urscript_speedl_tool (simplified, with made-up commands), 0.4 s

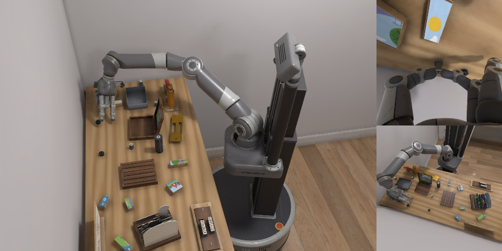R -456 1395 1543, -33 93 -17, 45 0 -89, 8, tips 0 -18 158, 30 115 166, 0 13 160, -30 112 167. Base. Camera 1433, 1 71 71, 100 -1 0

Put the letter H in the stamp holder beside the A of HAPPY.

speedl(in_tool([-0.056, 0.061, -0.106, 0.10, -0.08, -0.08]), a=5)
rq_move(255)
set_thumb([0.000, 0.000, 0.000])
set_index([0.000, 0.000, 0.000])
set_middle([0.000, 0.000, 0.000])
set_ring([0.000, 0.000, 0.000])
set_base([0.000, 0.000, 0.000])
